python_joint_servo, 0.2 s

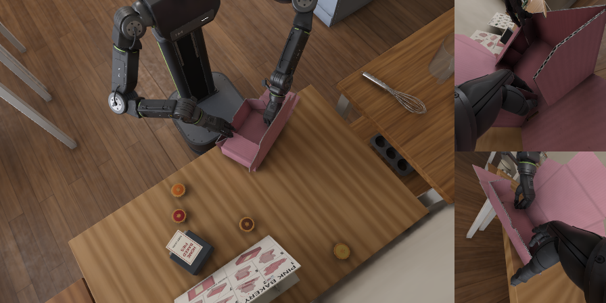R joints 18 37 -31 117 46 -64 -10, 467 -116 856, 13 4 -99, 62 77 12, 78, tips 13 -10 103, 19 97 101, 9 63 105, -11 91 101, -23 87 86. L joints 83 37 -121 93 59 -15 15, 527 91 794, 15 0 -99, -47 88 -7, 0, tips 12 -33 103, 16 -44 104, 2 -41 103, -10 -42 100, -23 -44 91. Torso joints 721. Base. Camera 1045 -318 2122, -35 13 -93, 53 84 -9
right.servo_j([0.316, 0.649, -0.546, 2.042, 0.802, -1.125, -0.170])
right.gripper.move(0.078)
right.move_thumb(0.013, -0.010, 0.103)
right.move_index(0.019, 0.097, 0.101)
right.move_middle(0.009, 0.063, 0.105)
right.move_ring(-0.011, 0.091, 0.101)
right.move_little(-0.023, 0.087, 0.086)
left.servo_j([1.443, 0.643, -2.114, 1.625, 1.032, -0.257, 0.264])
left.gripper.move(0.000)
left.move_thumb(0.012, -0.033, 0.103)
left.move_index(0.016, -0.044, 0.104)
left.move_middle(0.002, -0.041, 0.103)
left.move_ring(-0.010, -0.042, 0.100)
left.move_little(-0.023, -0.044, 0.091)
torso.move(0.721)
base.move(0.000, 0.000, 0.000)

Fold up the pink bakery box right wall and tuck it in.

right.servo_j([0.413, 0.666, -0.580, 1.894, 1.065, -1.126, -0.436])
right.gripper.move(0.081)
right.move_thumb(0.013, -0.011, 0.104)
right.move_index(0.018, 0.090, 0.104)
right.move_middle(0.003, 0.087, 0.106)
right.move_ring(-0.009, 0.089, 0.102)
left.servo_j([1.426, 0.619, -2.135, 1.591, 1.046, -0.243, 0.252])
left.move_thumb(0.018, -0.068, 0.080)
left.move_index(0.016, -0.023, 0.093)
left.move_middle(0.004, -0.035, 0.099)
torso.move(0.720)
